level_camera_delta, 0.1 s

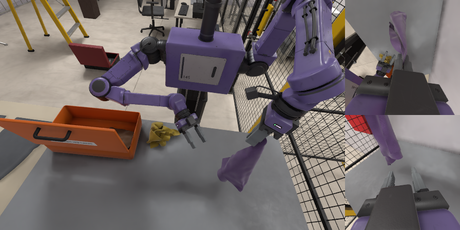R 142 607 334, 50 39 -77, -83 -3 -56, 48. L 253 396 233, -20 98 -8, -52 -17 -84, 6. Base. Camera 1657, 4 78 62, 100 -4 0

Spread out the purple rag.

R514492499496510497497 L500500500503484501497
